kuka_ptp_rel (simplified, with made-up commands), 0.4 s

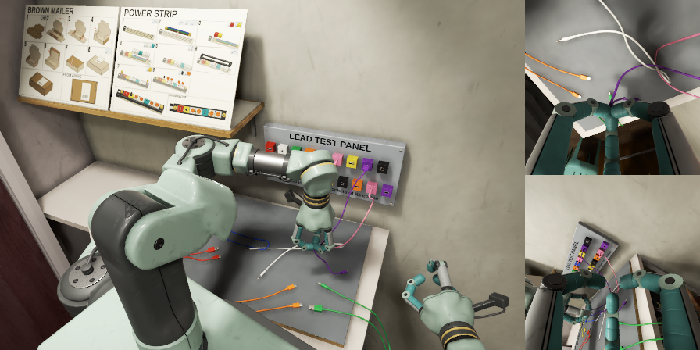R joints 64 66 -89 133 -14 -43 -72, 522 -172 184, 84 53 -12, -10 -6 -99, 22, tips 0 -19 132, 16 10 133, -16 9 132. L joints 94 26 -93 98 -120 107 55, 502 91 129, 0 0 -100, 96 29 0, 0, tips 0 6 132, 7 -7 134, -4 -4 133. Torso joints 325. Base. Camera -78 -221 799, 65 52 -56, 60 -80 -6

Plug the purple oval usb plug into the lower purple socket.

R: PTP_REL {A1 -0.02, A2 0.02, A3 0.01, A4 -0.03, A5 -0.05, A6 0.06, A7 0.03}
R: GRIP(21.5)
L: PTP_REL {A1 -4.09, A2 4.66, A3 -0.50, A4 2.08, A5 -3.07, A6 -1.90, A7 7.39}
